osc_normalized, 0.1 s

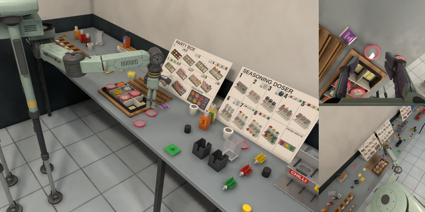R 642 -470 81, 0 0 -100, -62 -79 0, 69. Base. Camera 63 -1466 819, 44 71 -55, 87 -49 7

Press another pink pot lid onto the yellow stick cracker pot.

[-0.001, 0.004, -0.082, 0.000, 0.000, 0.000, -0.16, 0.000, 0.000, 0.000]
